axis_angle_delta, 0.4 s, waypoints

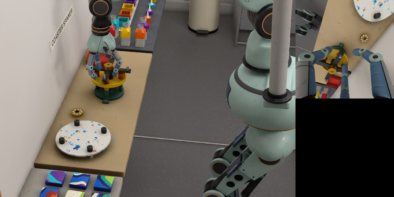R 495 205 945, 1 1 -100, 99 12 1, 57, tips 0 -45 147, 28 16 147, -28 16 147. Base. Camera -41 1542 1840, 22 -79 -57, -96 -28 2

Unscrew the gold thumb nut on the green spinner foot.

position: 0.4 -5.1 0.6; rotation: -0.07 0.03 -1.00 4.1; gripper: 4.0; thumb: 0.0 1.2 -0.1; index: -0.8 -0.4 -0.2; middle: 0.8 -0.5 -0.2
base: 0.0 0.0 0.0
